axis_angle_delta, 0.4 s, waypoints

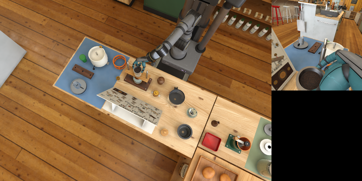R 458 -184 215, 59 0 -81, 0 -100 0, 35, tips 13 7 105, 13 71 105, 6 37 53. Base. Camera 874 49 1346, -23 -15 -96, -46 89 -3

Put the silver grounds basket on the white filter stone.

position: 0.0 0.1 -0.5; gripper: 2.0; thumb: 0.1 1.3 -0.1; index: 0.1 -1.3 -0.1; middle: 0.0 0.0 0.1
base: 0.0 0.0 0.0
